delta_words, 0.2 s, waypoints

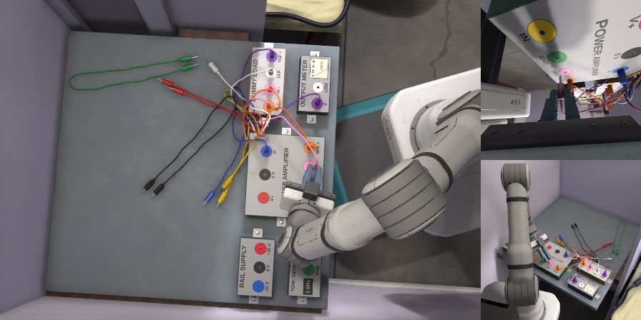R 161 1339 103, 23 64 73, -96 2 28, 11. Base. Camera 1427, -1 100 10, 100 1 0

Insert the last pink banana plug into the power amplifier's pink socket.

R left 7 up 4 away 4 tipaway 0 close 10 B500500500
